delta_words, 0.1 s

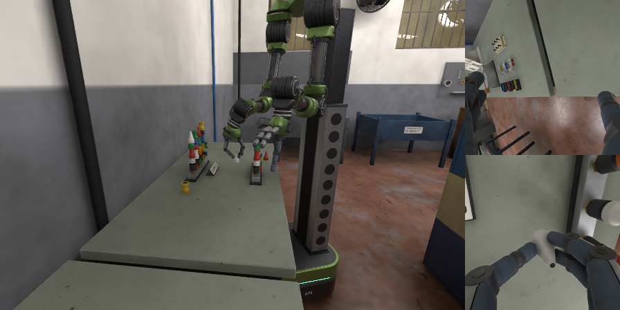R 16 342 1112, 16 99 1, 99 -16 3, 11, tips 0 -14 144, 12 13 147, -12 15 146. L 109 220 703, -41 70 -59, 40 72 57, 126, tips 0 75 145, 12 -74 147, -12 -74 147. Base. Camera 462, 0 29 96, 100 0 0

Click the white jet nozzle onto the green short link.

R right 26 up 70 near 11 tipright 1 close 11t500522488i500479491m500482492 L right 0 B500500500
